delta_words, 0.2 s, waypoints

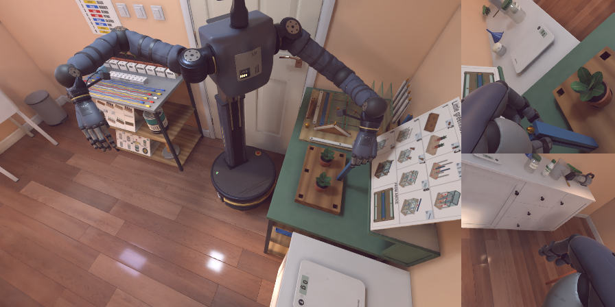R -493 555 546, 0 100 0, 46 0 -89, 96, tips 15 -12 123, 21 106 124, 4 106 125, -13 107 122, -28 104 102. L 425 734 498, 10 100 -2, 39 -2 92, 4, tips 16 -35 124, 16 -62 125, 7 -45 63, -10 -43 56, -22 -42 51. Base. Camera 913, -6 79 61, 100 8 0

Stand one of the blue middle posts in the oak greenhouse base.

R right 0t500500500i500500500r500500500 L left 1 away 1 tipaway 0 close 4t502484494i503517494r500501500l500500500 B500500500
